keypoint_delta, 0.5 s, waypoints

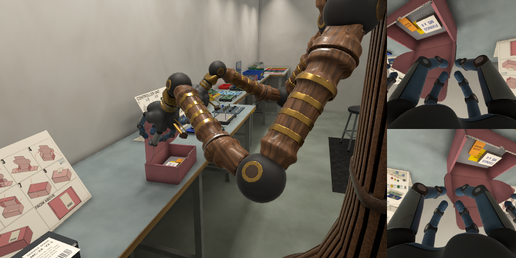R -76 353 1282, -64 77 -7, -53 -51 -68, 38, tips 0 -30 179, 27 0 179, 0 27 179, -27 0 179. L -174 354 1025, -44 77 47, -4 51 -86, 32, tips 0 26 178, 25 0 178, 0 -25 178, -23 0 179. Base. Camera 1362, -1 31 95, 100 4 0

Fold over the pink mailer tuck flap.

R493436519519512495534520463t500498500i506500500m500506500r495500500 L488441489515516481545511517t500509501i511500500m500490500r488500500 B500500500
